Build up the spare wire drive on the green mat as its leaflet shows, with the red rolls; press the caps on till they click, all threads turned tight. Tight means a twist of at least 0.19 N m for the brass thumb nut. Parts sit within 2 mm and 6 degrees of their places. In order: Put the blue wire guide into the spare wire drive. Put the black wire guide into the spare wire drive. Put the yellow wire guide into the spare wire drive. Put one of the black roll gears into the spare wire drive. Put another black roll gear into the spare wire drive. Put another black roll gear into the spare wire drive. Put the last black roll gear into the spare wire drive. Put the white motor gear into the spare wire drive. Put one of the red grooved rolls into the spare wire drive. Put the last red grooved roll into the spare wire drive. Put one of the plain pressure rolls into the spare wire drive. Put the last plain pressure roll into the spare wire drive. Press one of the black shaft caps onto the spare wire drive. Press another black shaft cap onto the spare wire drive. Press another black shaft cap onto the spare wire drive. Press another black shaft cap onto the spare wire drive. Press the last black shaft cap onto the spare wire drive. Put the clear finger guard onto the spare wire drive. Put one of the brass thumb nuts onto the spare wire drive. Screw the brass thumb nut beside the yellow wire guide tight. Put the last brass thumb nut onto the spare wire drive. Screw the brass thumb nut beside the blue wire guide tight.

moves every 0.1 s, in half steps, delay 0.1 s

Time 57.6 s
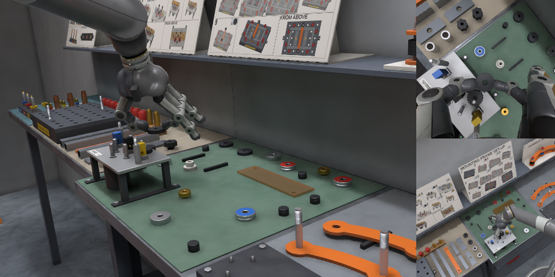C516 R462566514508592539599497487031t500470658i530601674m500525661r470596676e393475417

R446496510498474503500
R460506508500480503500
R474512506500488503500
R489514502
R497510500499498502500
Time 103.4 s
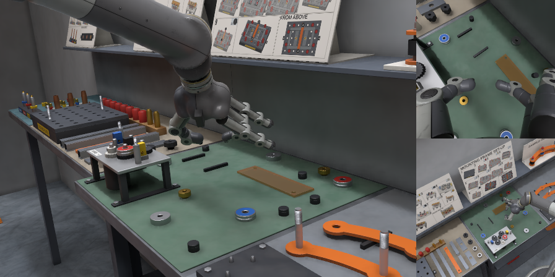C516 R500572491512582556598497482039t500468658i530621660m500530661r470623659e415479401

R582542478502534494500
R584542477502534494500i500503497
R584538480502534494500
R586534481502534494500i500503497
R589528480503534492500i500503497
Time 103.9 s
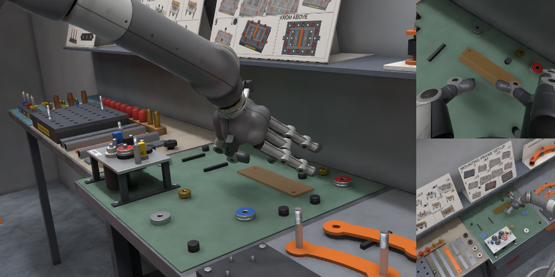C516 R524584485531580551588495453039t500468658i530619662m500530661r470623659e426484404

R590524479503534492500i500503497
R590516481502532494500i500503497
R589508483500530493500
R581504487500526493500
R567498489500522493500
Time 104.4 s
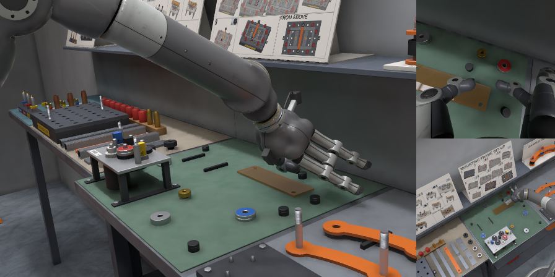C516 R549590479548577541570493429039t500468658i530616664m500530661r470623659e436491412

R550498492500516493500i500506495
R531498495501510496500
R514500498500506497500
R504500501i500505496
Ri500505496
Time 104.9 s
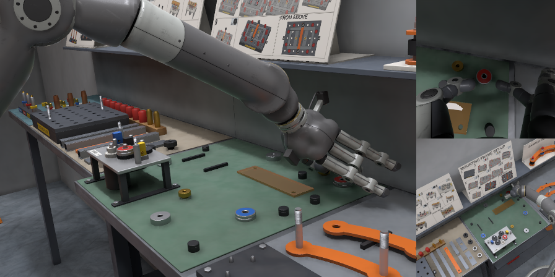C516 R562590477556576534560491421039t500468658i530618663m500530661r470623659e440496419

Ri500505496
Ri500504496
hold
Ri500503497
hold
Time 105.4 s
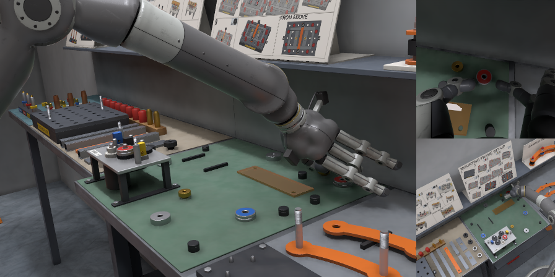C516 R562590477556575534560491421039t500468658i530622660m500530661r470623659e440496419

Ri500503497
R502502501t500497500i500504496m500503499
R505506504
R509514509i500503497
R515522513
R518522513
R513518509
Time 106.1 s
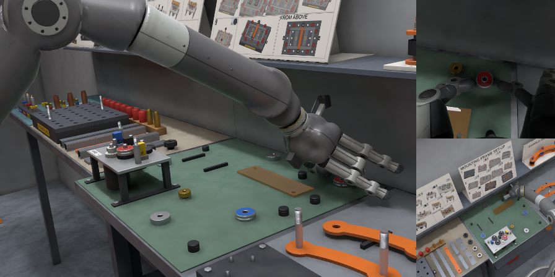C516 R564593478556575534560491421044t500465657i530621661m500533660r470623659e443498421

R506508505i500503497
hold
R500500500
Ri500503497
hold
Rt500507500i500506495m500495500r500502498
hold
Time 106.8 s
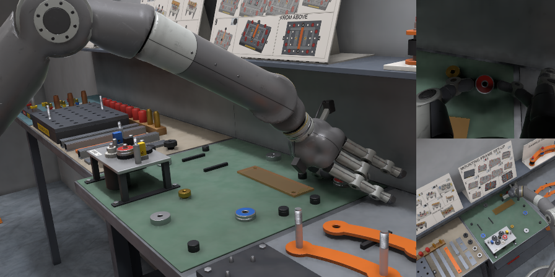C516 R566595480556575534560491421045t500465657i530618663m500533660r470623659e445500422

hold
Rt500499500i500503497m500495500
Rm500495500
hold
Rt500499500m500500501
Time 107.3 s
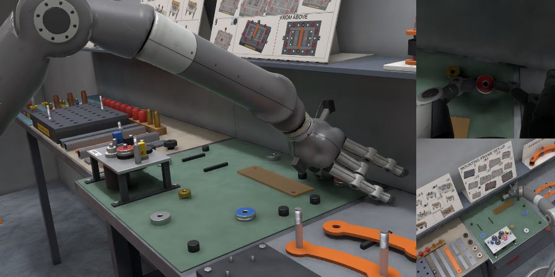C516 R566595480557575534560491421033t500469658i530624657m500526660r470622659e445500422

Rt500503499i500498502m500496498r500501499
Ri500495505r500499500
Rt500504499i500493506m500495498r500498501
Rt500504499i500495504m500495498r500497502
Rt500505499i500496503m500494498r500497502
Rm500493497r500497502
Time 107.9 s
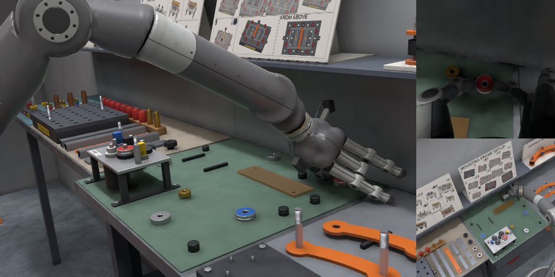C516 R566595479557575534560490421031t500470658i530616664m500525660r470618662e444500422

R499500504t500506498i500501499m500491497r500498502
R499498504i500502499m500490496r500498502
R499496502t500507498i500502499m500489496r500498502
R497490500t500508497i500501499m500488495r500497502
R493484500503496500500r500496503
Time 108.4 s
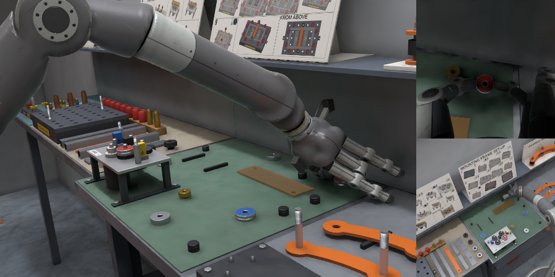C516 R566595480557575533560490421031t500470658i530613666m500525660r470617664e444500423

R480482500502492501500t500509496i500499501m500486494r500497502
R461480496502486501500t500508497i500499500m500488495r500498501
R440478498502476501500t500508496i500499500m500487494r500499501e481470437
R422480498502470501500t500509496i500498501m500485493e478470425
R413482501500468503500t500510495i500493504m500484492r500502499e474472427
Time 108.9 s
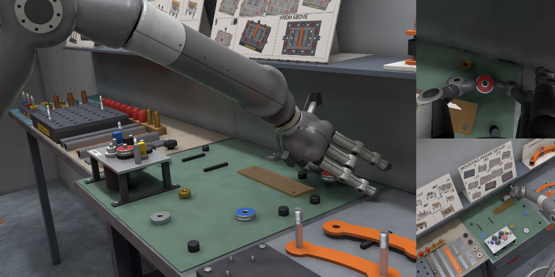C516 R557590480552575540569491428031t500471658i530609669m500525661r470606671e441495414

R405484505500466503500i500492504e472474433
R402482505500464503500
R404482507500464503500i500495503
R403480511500466503500i500494503
R403478514500466503500
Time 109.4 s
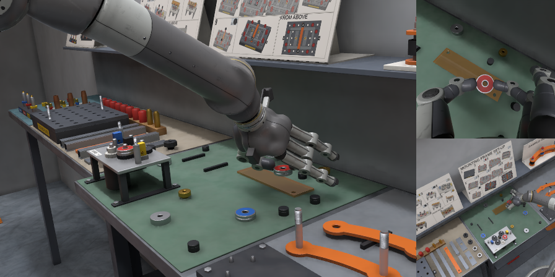C516 R531585481537576554587491452031t500471658i530600674m500525661r470608670e432487397

R405472518502468504500i500497501
R406468521501470506500i500498501
R408466525499472504500
R410464529499474504500
R413462528500476503500
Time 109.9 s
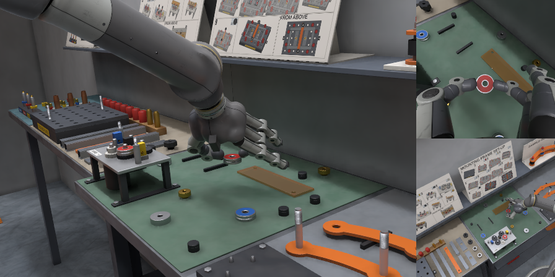C516 R505578487519576562597493479031t500471658i530595676m500525661r470608670e420481392

R413460531500478503500e453482508
R413460535499478504500
R414460537498478503500
R413462535499480502500
R411466537500480503500
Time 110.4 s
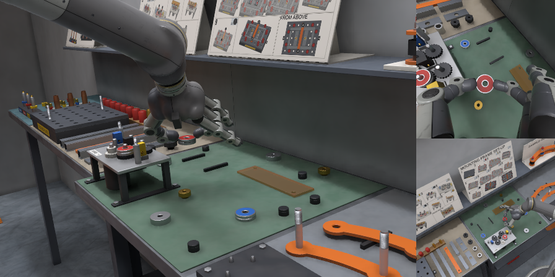C516 R481567496505577564600494499031t500471658i530595677m500525661r470608670e405476396

R410472539499480504500
R409480537499480504500
R405488535499478504500
R406496533499478504500
R419506530499482504500
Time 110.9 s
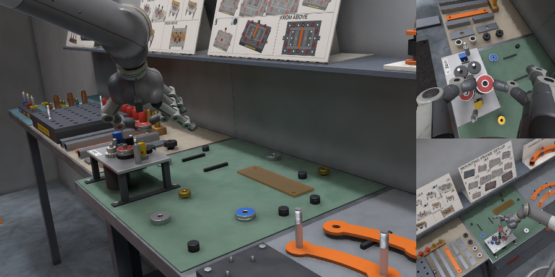C516 R456561506492577563598496517031t500471658i530594677m500525661r470608670e388473407

R434514523499486502500e474500518
R452518515499490502500e489500509
R475516507499494502500e506500499
R488512503
R497504500502498501500
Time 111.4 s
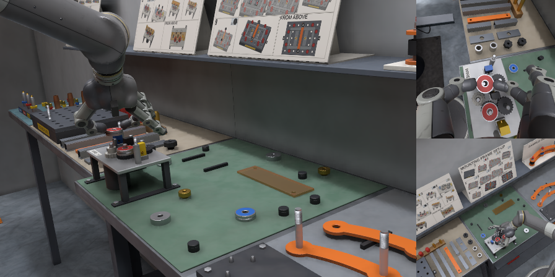C516 R440565511483578560596498529031t500471658i530594677m500525661r470608670e382473411

hold
hold
hold
R500500500
hold
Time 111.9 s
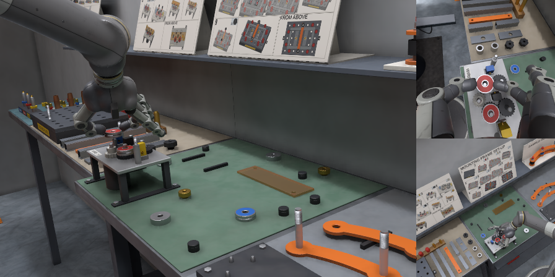C516 R439565511482578561595499530031t500471658i530594677m500525661r470608670e383473410

hold
hold
R501502498
R501504498
R501508498
R500512500
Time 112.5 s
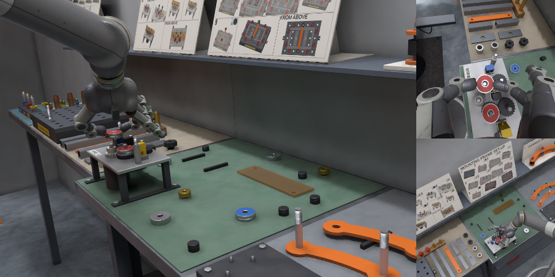C516 R440566511482578561595499530031t500471658i530594677m500525661r470608670e384473409

R500514500
R500516500
R500512500
hold
hold
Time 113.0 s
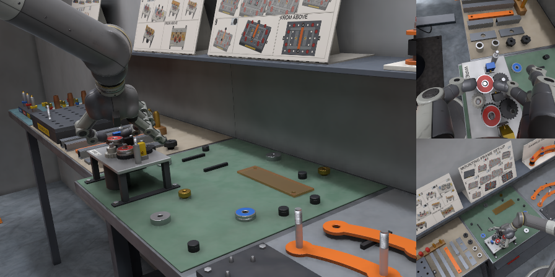C516 R440570511482577561595499530031t500471658i530594677m500525661r470608670e390473406

Rt500508497m500487494
Rt500503499m500496498
Rt500499500m500501500
Rt500498500m500502500
Rt500496500m500504500
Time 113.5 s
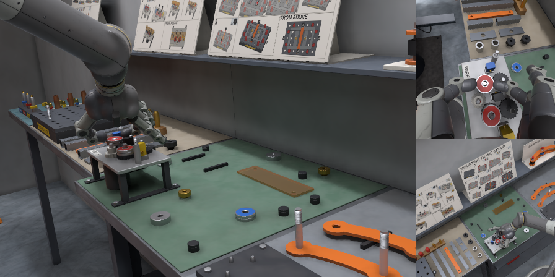C516 R440570511482578561595499530031t500470658i530594677m500525661r470608670e389473406

Ri500511494m500505500r500506496
Rt500498500i500517491r500508494
Ri500521487r500508494
Ri500516489r500508494
Ri500512490r500509492
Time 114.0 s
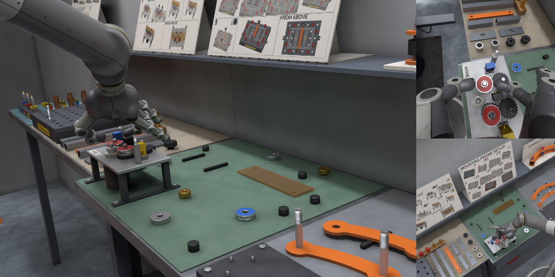C516 R440570511482578561595499530039t500467658i530613667m500530661r470616665e389473406

Ri500509493
R500492500i500506495r500505496
R504484495t500501500
R513476482498500499500
R525472469i500503497r500502498
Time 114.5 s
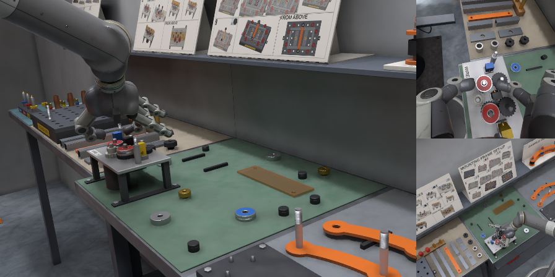C516 R440567510482578561595498530039t500467658i530622660m500530661r470623658e387473408

R537474453496500499500
R549484436493500500500
R553496427491502499500
R551506423490502497500
R543516420487502498500i500504496
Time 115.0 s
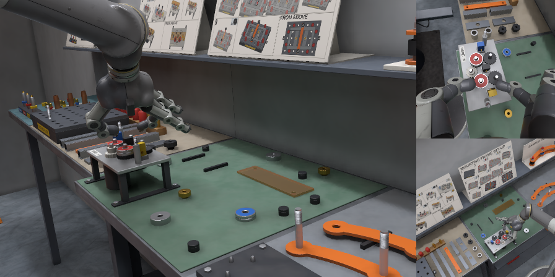C516 R452563494485581556596498528039t500468658i530622660m500530661r470624657e381473410

R538526417482502497500e507500497
R530538418479504495500e502502501
R522546422476506495500i500503497e504500495
R518550424478504496500
R521552424479504495500i500503497
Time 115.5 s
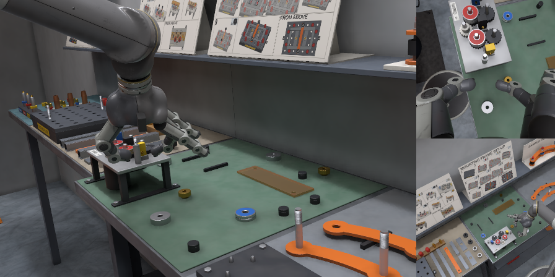C516 R461572472489590543597500525039t500468658i530622660m500530661r470624657e383473409

R526550427481504496500
R528546434485504497500
R527540446490504497500i500503497
R521532458491502499500
R514524473
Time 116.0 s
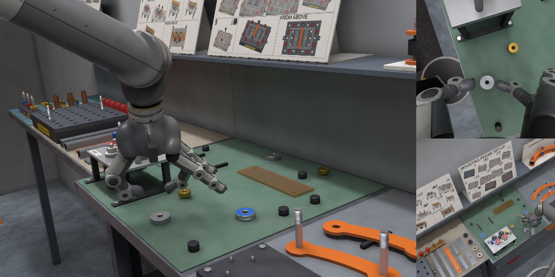C516 R468585454493595531598500521039t500468658i530620661m500530661r470624657e390473403

R511516485497502498500i500503497
R502508494
R498500499498500499500
Ri500503497
hold
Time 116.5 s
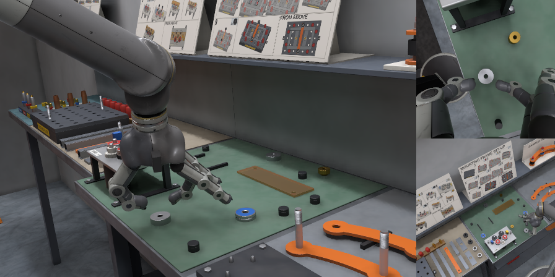C516 R470588450494595529598500521039t500468658i530619662m500530661r470624657e394473400

Ri500506494
Ri500507494
hold
Ri500504497
R500502500t500496500i500503497m500503500
R500506503
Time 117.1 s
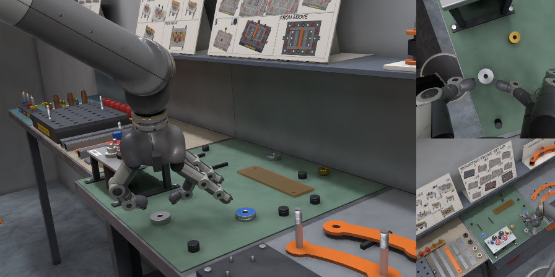C516 R470588451494596529598500521039t500468658i530623658m500530661r470624657e393473400

R501512506
R499524509
R499532509
R500526507
R498516506
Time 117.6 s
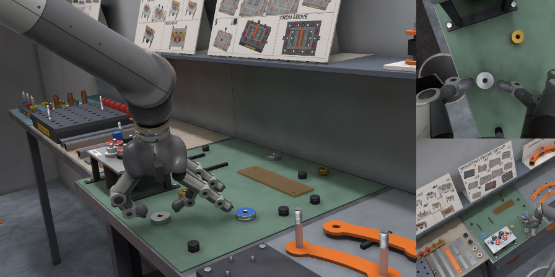C516 R470594452493595529598500521045t500464658i530625657m500533661r470624657e398474397

R498508503
hold
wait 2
Rt500503500m500494500
hold
Rt500503500
